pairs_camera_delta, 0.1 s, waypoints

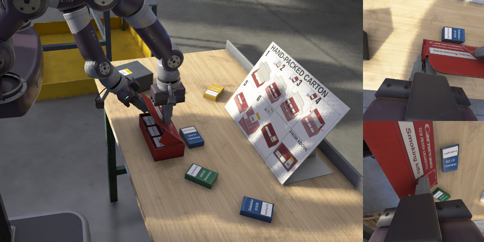R -47 -6 1218, -6 79 61, 94 -16 30, 0. L -126 -50 1320, 56 49 67, 31 62 -72, 13. Base. Camera 858, 7 -79 -61

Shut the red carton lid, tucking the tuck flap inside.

R: position x=+0 y=+0 z=+0 rotation rx=+0.3 ry=+0.0 rz=+0.2 | L: position x=-9 y=-8 z=-12 rotation rx=-0.2 ry=-0.6 rz=+0.0 | base forward=+0 left=+0 turn_left=+0.0
